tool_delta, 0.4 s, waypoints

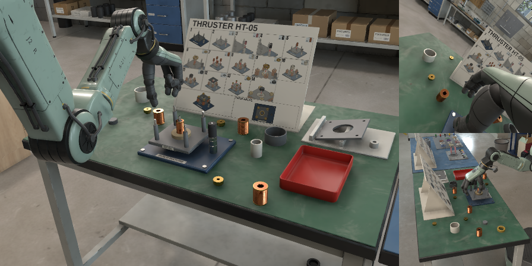R -127 449 1074, 0 100 0, 52 0 86, 61, tips 19 16 149, 31 96 150, 8 97 150, -13 48 80. Base. Camera 565, -2 47 88, 100 5 0

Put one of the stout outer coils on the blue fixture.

R551533533500501498499t500500500i500501500m500500500r500500500 B500500500
